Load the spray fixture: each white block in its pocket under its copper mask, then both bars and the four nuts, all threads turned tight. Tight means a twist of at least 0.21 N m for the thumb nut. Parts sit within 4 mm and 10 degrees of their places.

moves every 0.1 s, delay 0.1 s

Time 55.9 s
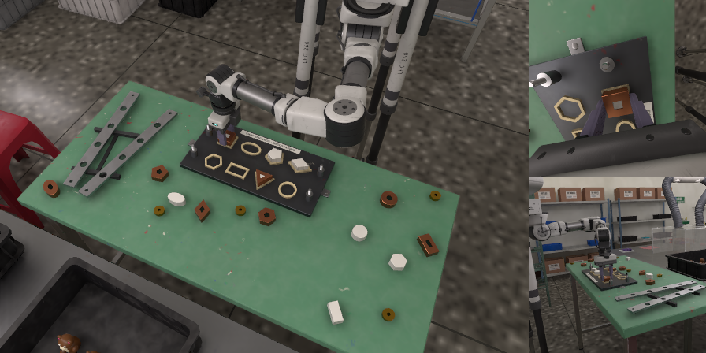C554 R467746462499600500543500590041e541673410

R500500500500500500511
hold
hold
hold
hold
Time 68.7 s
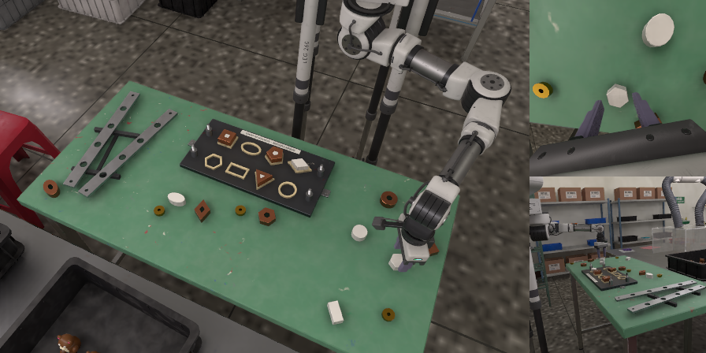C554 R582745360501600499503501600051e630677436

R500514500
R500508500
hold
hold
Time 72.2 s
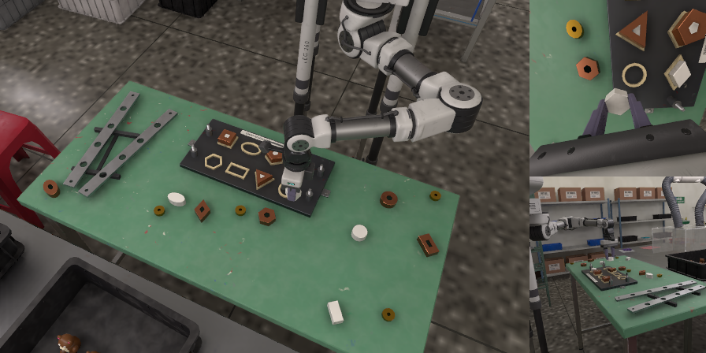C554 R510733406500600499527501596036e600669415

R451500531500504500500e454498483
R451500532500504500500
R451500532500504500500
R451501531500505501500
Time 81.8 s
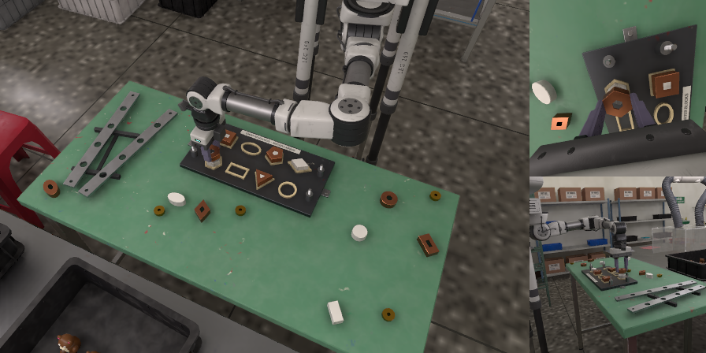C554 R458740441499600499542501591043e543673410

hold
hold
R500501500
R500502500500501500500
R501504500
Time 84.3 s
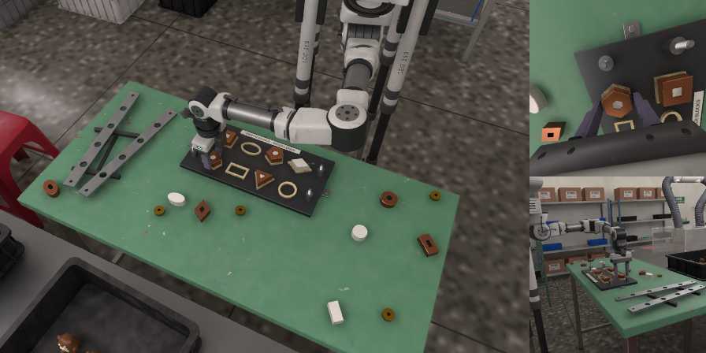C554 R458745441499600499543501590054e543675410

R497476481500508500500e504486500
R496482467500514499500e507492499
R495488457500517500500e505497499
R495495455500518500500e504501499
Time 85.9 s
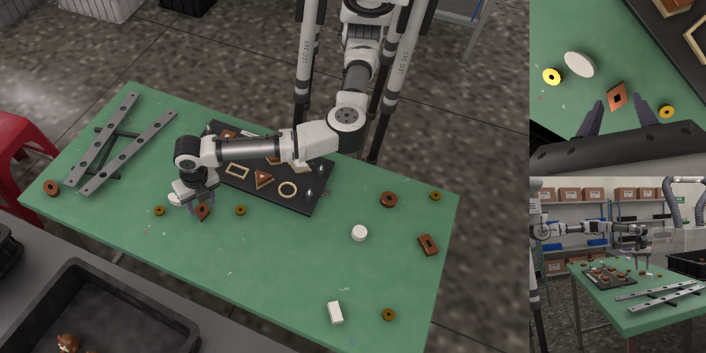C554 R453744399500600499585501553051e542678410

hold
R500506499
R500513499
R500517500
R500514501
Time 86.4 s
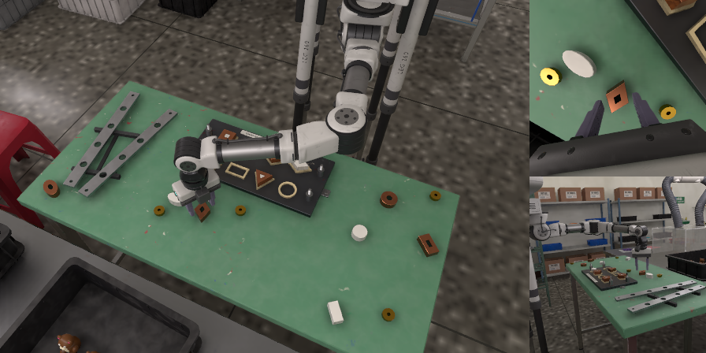C554 R453747399500600499585501553051e542680410

R500508500
hold
hold
R500500500500500501460
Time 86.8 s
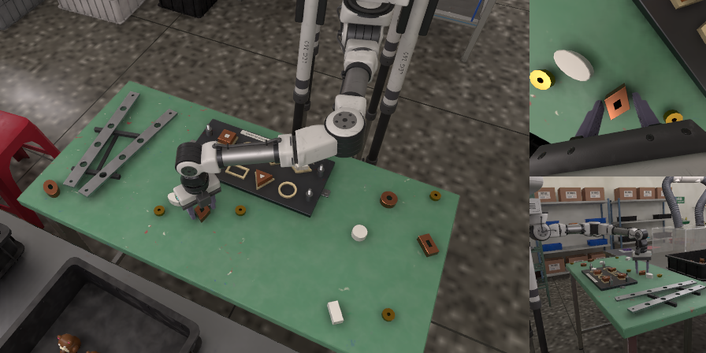C554 R453750399500600499585501553051e542682410

R500500500500500500460
R500500500500500500460
R499500501500500500460
R500500500500500500464
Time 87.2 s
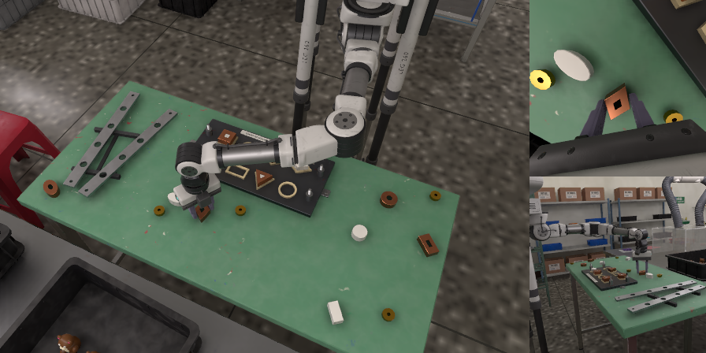C554 R453750399500600499585501553036e542682410

hold
hold
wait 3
R501488501500498500500e502490499
R504476502500494500500e506485498
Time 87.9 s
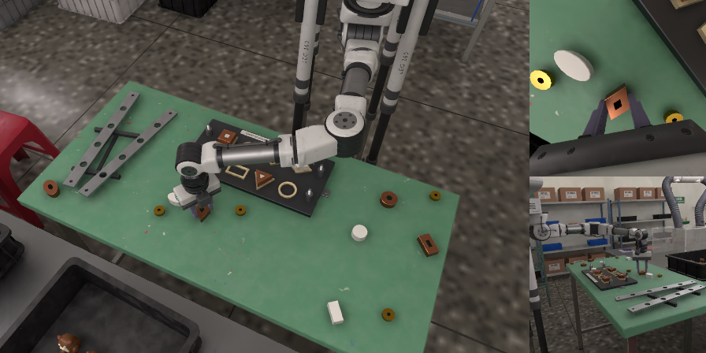C554 R453749399500600499585501553036e542681410

R512466506500489500500e514481497
R522466511500484500500e524480496
R530471516500482500500e532480496
R536477519501481500500
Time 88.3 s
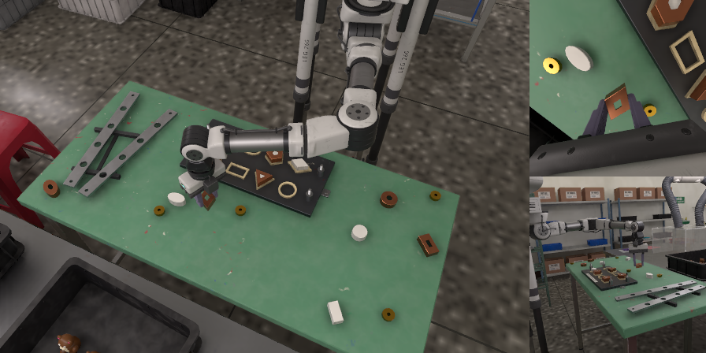C554 R460736403499600498572502569036e551673408

R539483521501481500500
R541489522501481499500
R542493522500481499500e539491501
R542495522500481499500e541491503
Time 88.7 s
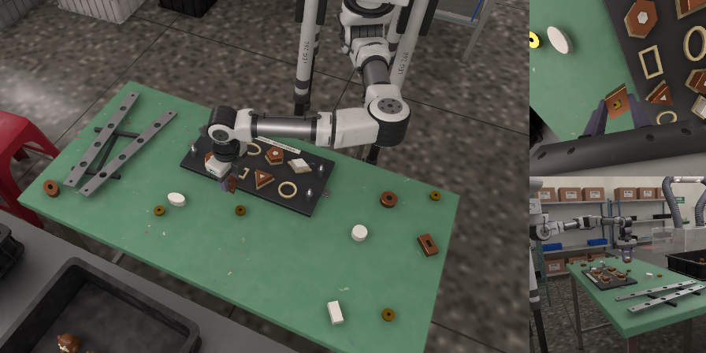C554 R477731411500600499552501586036e567669408

R542497523500481500500e541492505
R542500523501481500500e539494507
R542500523501481500500e539494509
R542501523501481499500e539495510
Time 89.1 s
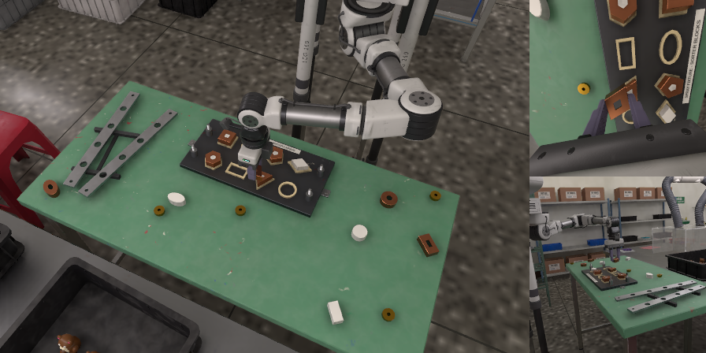C554 R494731420500600499527501596036e584666410

R542502523501481499500e539496512
R541503522500482500500e539497514
R541505522500482500500e539499516
R539507522500482500500e537499517
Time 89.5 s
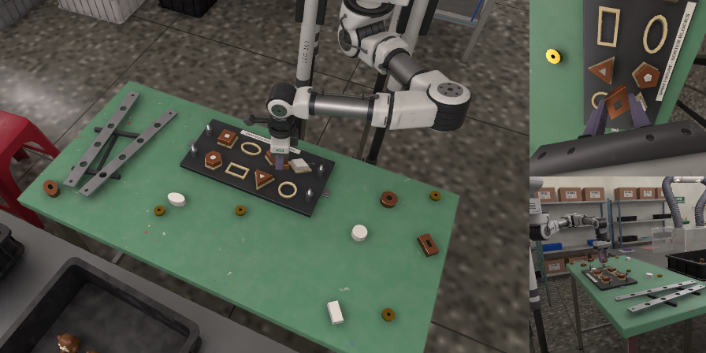C554 R511732429500600498501502600036e600664416

R534512519501485499500e531503515
R526515514501489500500e524505513
R515516508501494500500
R506515504
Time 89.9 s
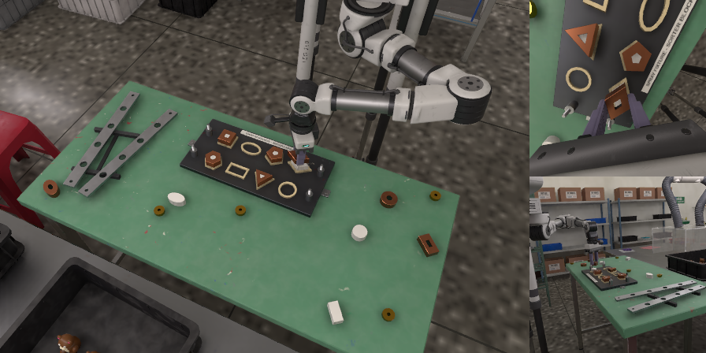C554 R521737435500600499485501599036e609665420

R501509501
R500504500
R500500500
hold
hold
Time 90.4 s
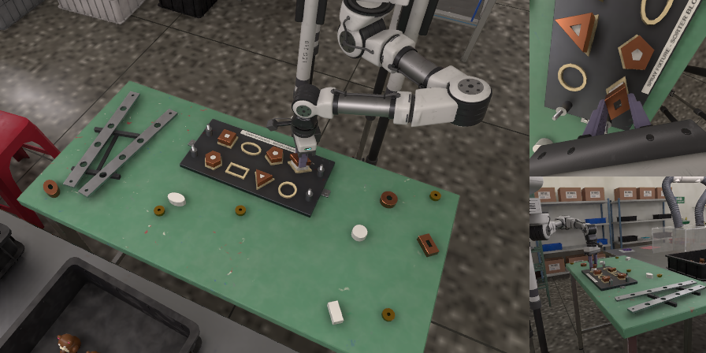C554 R522740436500600500485501599036e610668421

R500500500
R500502500
R500504500
R500505500
R500506500
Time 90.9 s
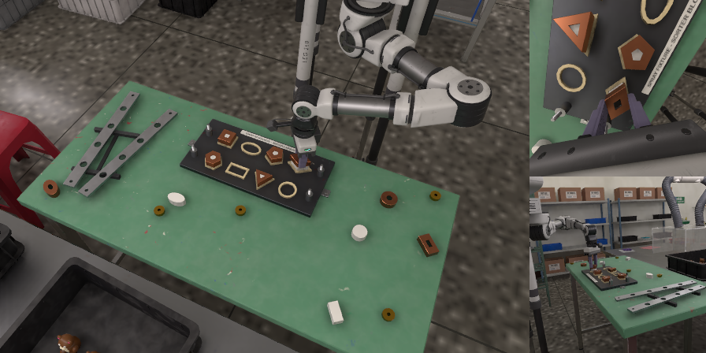C554 R522741436500600500485500599036e610668421

R500506500
R500506500
R500506500
R500506500
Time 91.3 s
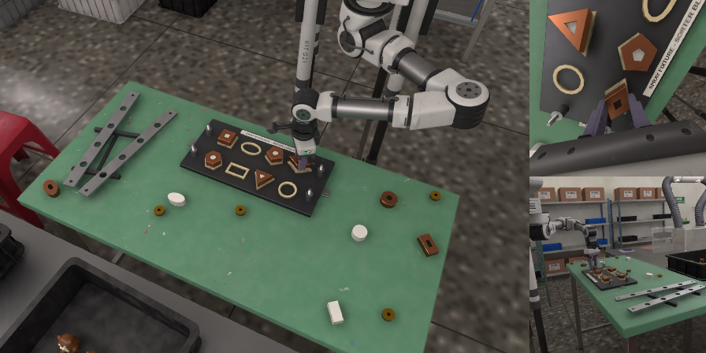C554 R522744436500600500485500599036e610669420

R500506500
R500505500
hold
hold
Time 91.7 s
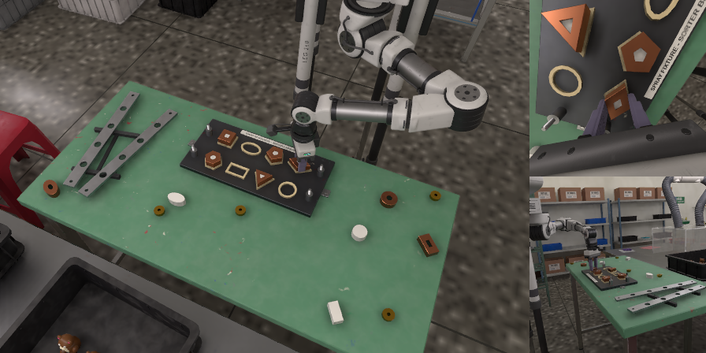C554 R522746436501600500485501599036e610671420

R500501500500500500511
hold
hold
hold
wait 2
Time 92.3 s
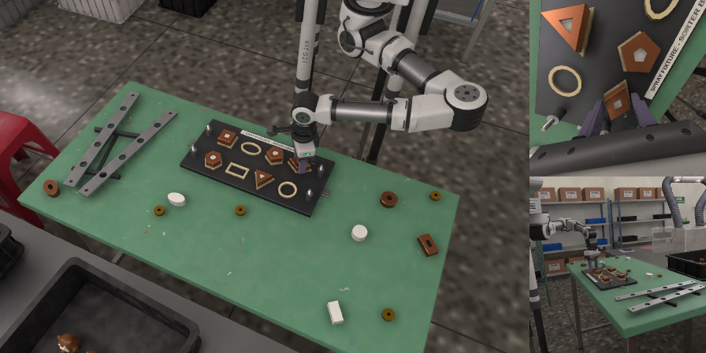C554 R522746436501600500485501599047e609671420

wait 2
R502487498500500500506
R505475493
R514472479e522482516
R524478465
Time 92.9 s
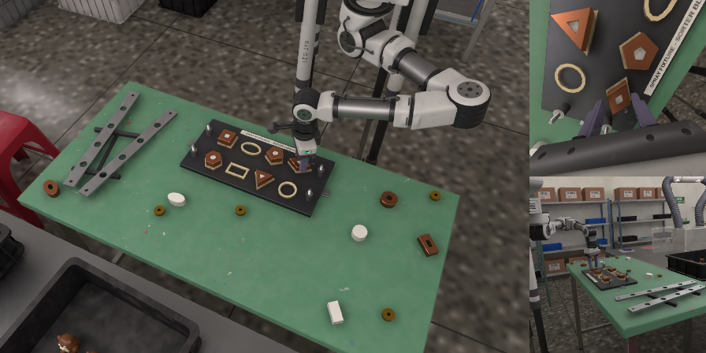C554 R523741434500600499485501599049e611669421

R531486455
R533492452
R533497452
R534499451e520502518
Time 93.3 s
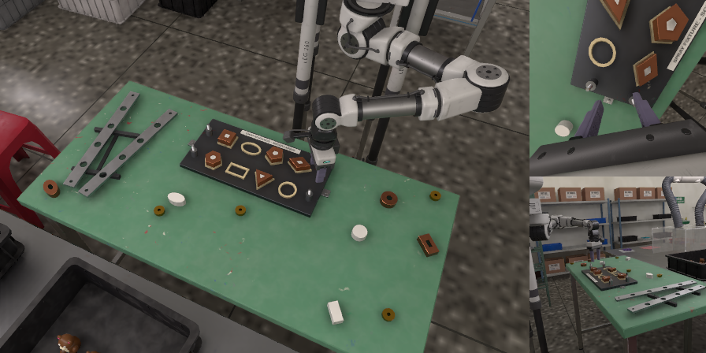C554 R536734416500600500485500599053e625666433

R534501451e516499515
R534502451
R532505453499500500500
R531509455
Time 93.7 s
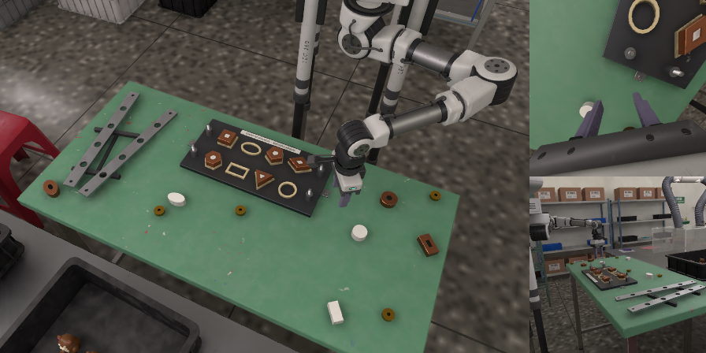C554 R549734396500600500485500599053e630668437

R526513462
R520516471
R511518484e499507498
R504517493
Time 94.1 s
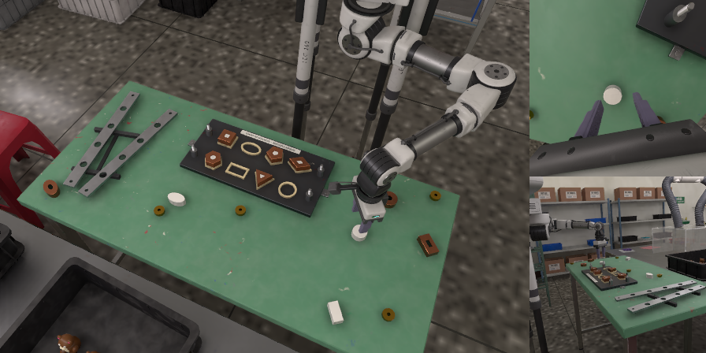C554 R559740382500600500485500599053e630672437

R500510499
hold
R500500500
hold
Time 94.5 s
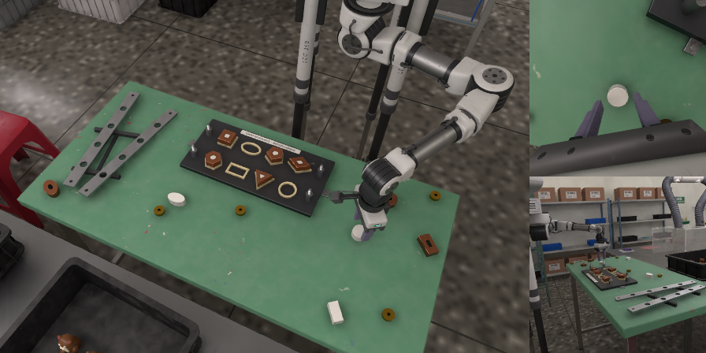C554 R560743381500600499485501599053e630673437

hold
R500506500
R500513500
R500516500
R500514500
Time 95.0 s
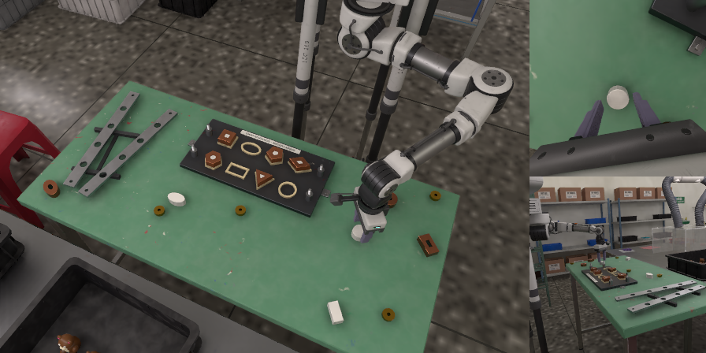C554 R560748381500600499485501599053e630675436

R500508500
hold
hold
R500500500500499500460
R500500500500499500460
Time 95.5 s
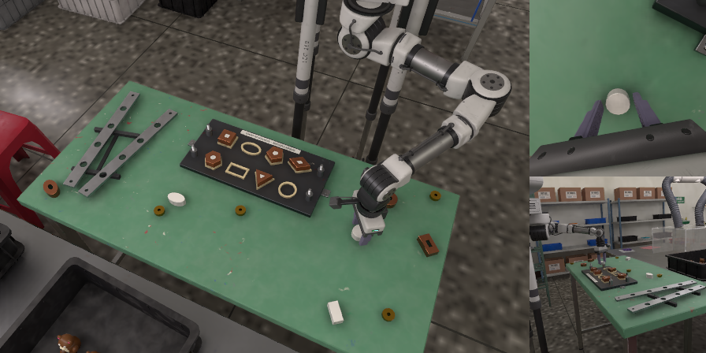C554 R560750381500600499484501599053e630677436

R500500500500500500460
hold
R500500500500500500460
R500500500500500500490
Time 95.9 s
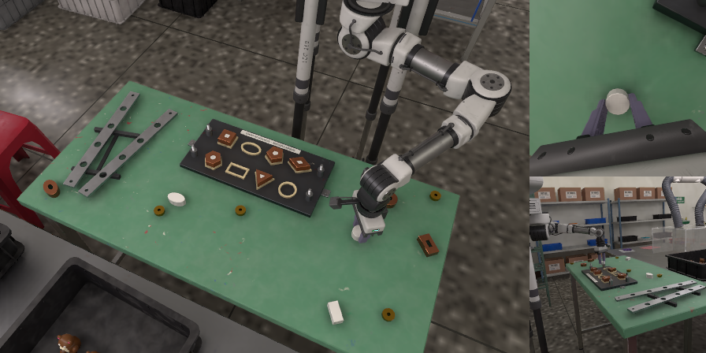C554 R560750381500600499484501599038e630677436

R500500500500500500490
R500500500500500500490
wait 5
R499488500
R498475502e501484502
R492462506e498477500
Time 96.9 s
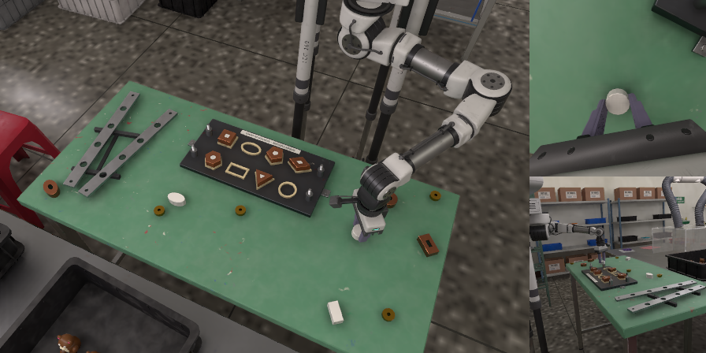C554 R559747381500600499484501599038e630676436

R485458511e495476498
R474461517e491479494
R467469523e489482492
R461479528e485486488
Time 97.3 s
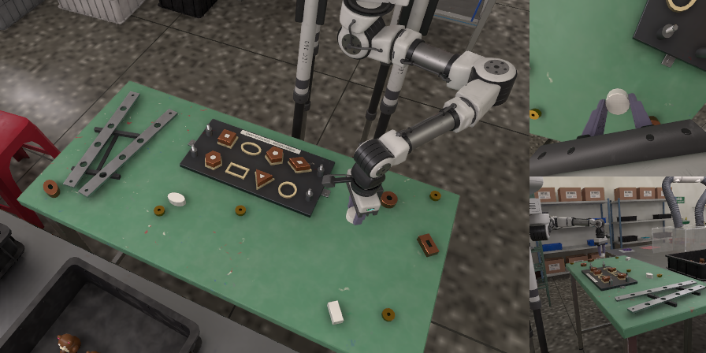C554 R550730388500600499484501599038e627665435

R457487530e481490484
R456494532e477494481
R455499532500501500500e476496480
R456504532e473498479
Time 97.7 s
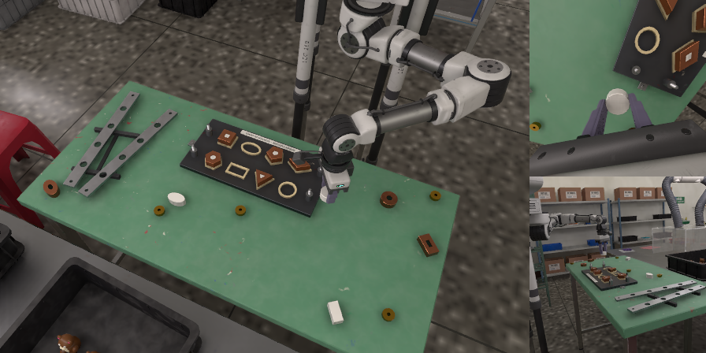C554 R532726400501600499484501599038e619662428

R456509530e468501477
R460516528e468505478
R465522525e469510480
R476527518e479512486
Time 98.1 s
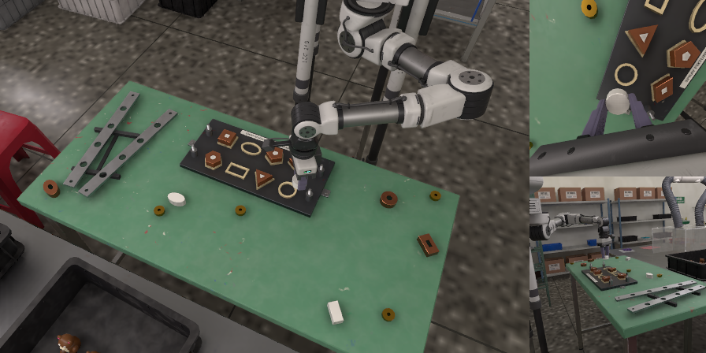C554 R516732412501600499485501599038e606663419

R485528510e486514490
R494524504e495511495
R498517502
R500510500
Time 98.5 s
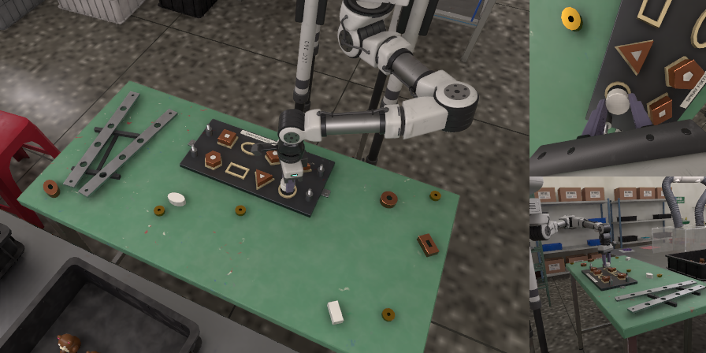C554 R512742415500600499485501599038e601668416

R500503500
hold
hold
hold
hold
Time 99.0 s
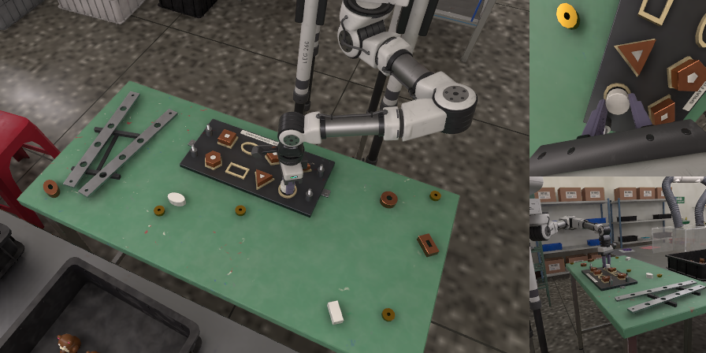C554 R512743415500600499485501599038e601668416

R500502499
R500504499500501500500
R500506500
R500506501
R500506501
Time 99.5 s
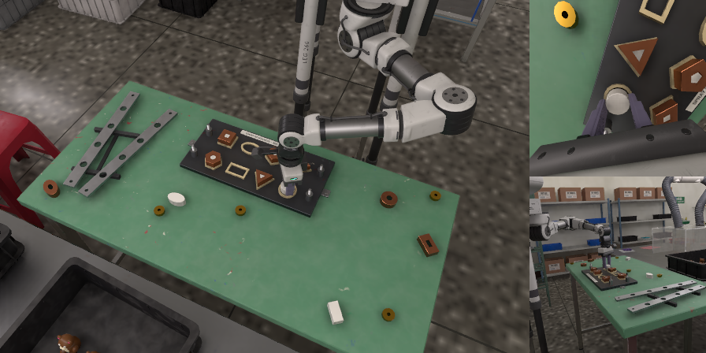C554 R512745415500600499486501599038e601670416

R500505500
hold
hold
R500501500500500500511
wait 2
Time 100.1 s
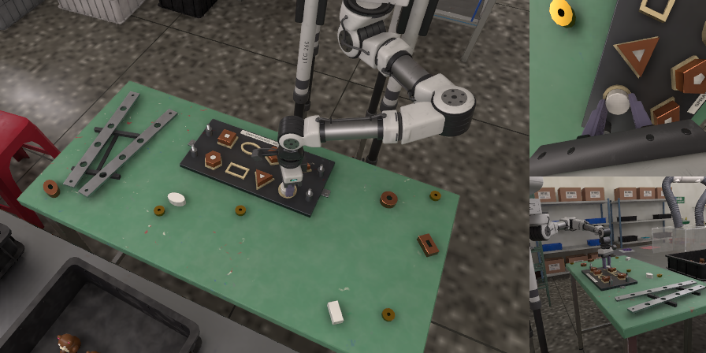C554 R512746415500600499486501599038e601670416

hold
hold
hold
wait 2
R501486499500499500511
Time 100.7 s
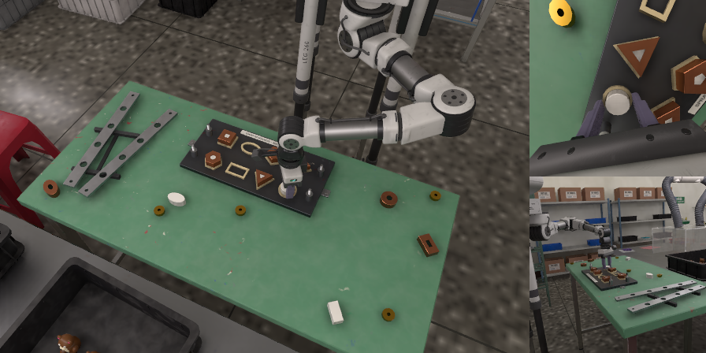C554 R512746415500600499486501599049e601670416

R504473499
R518463498500498500500e520479513
R534463497500497500500e534478523
R548470495500496500500e546483532
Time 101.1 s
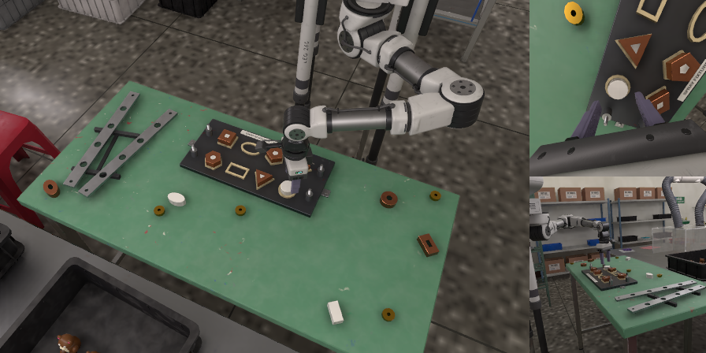C554 R519733414500600499483501599060e609663421

R555481495500496500500e549492538
R558490494500496500500e549497542
R559495494500497500500e545500545
R560498494501497500500e541502547
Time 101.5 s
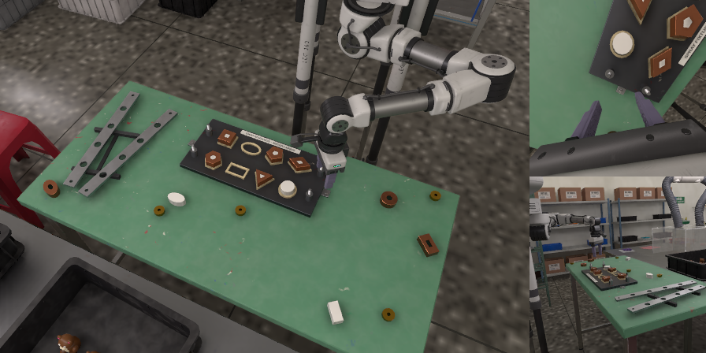C554 R542728412500600499478501598060e629661438

R560501494501496500500e538504549
R560504495500496499500e533504549
R559508495500496499500e528507547
R556514495500496499500e523510543
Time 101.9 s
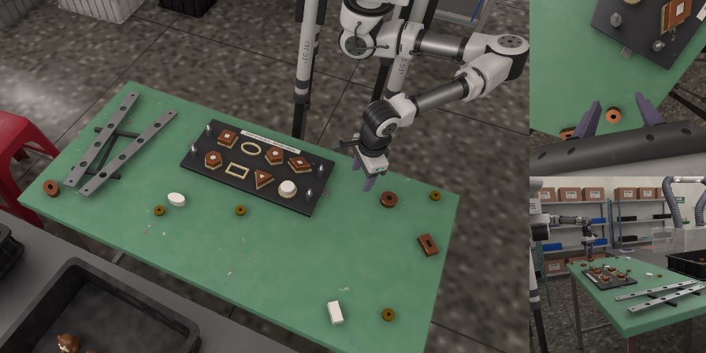C554 R567729409500600499473501596060e643664457

R551520495500496500500e518512538
R538527496500497500500
R525530498
R512527498500499499500
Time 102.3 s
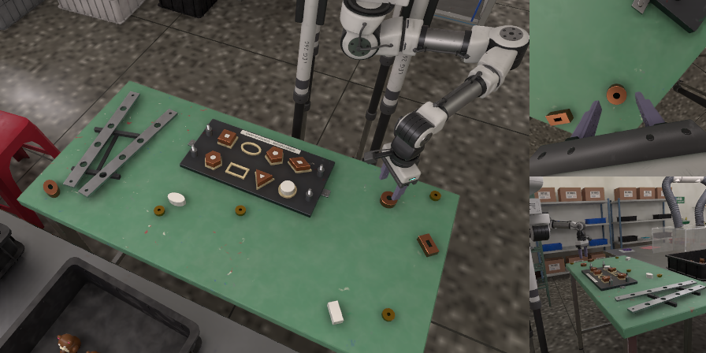C554 R582738408500600500469500595060e648668468

R504520499
R500510500
hold
R500500500
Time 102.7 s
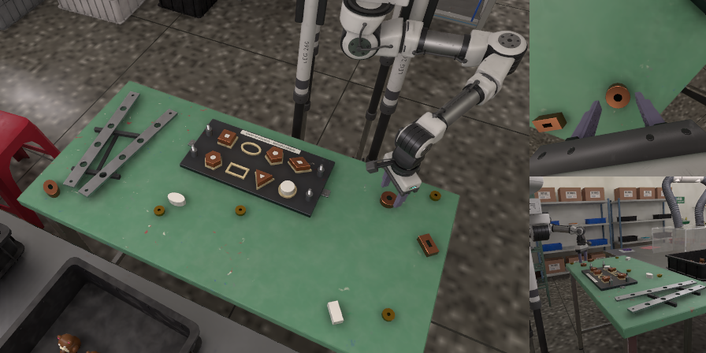C554 R584745407501600499468501595060e649672469

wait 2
R500507500
R500513500
R500516500
R500514500
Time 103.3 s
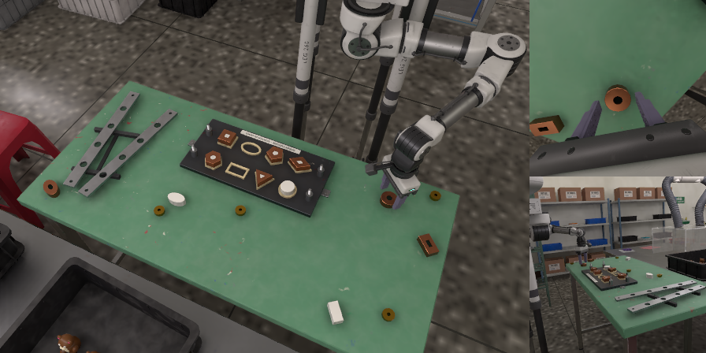C554 R584749407501600500468501595060e649675469

R500509500
hold
R500500500
R500500500500499500460
R500500500500499500460
